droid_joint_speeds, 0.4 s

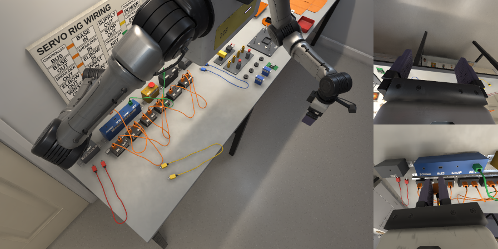R joints -25 54 -114 111 -43 -77 119, -271 -290 935, -1 -6 -100, -9 99 -6, 15. L joints 11 25 -32 104 27 -99 36, 402 198 944, 0 0 -100, 0 -100 0, 94. Torso joints 572. Base. Camera 339 -540 1760, -32 40 -86, 79 61 0

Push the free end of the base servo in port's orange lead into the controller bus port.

[-0.11, -0.19, 0.07, -0.44, -0.40, 0.05, 0.47, 1.00, 0.00, 0.00, 0.00, 0.00, 0.00, 0.00, 0.00, 0.00, 0.000, 0.000, 0.000, 0.000]
